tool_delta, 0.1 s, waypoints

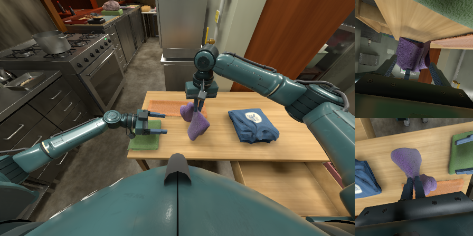R 87 355 365, 0 100 -1, -100 0 -8, 8. L -64 428 343, 94 30 15, -16 1 99, 84. Base. Head 0 49. Camera 1350, 0 75 66, 100 0 0

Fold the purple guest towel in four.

R498497490500500482496 L499500500501499500492 B500500500 E504499
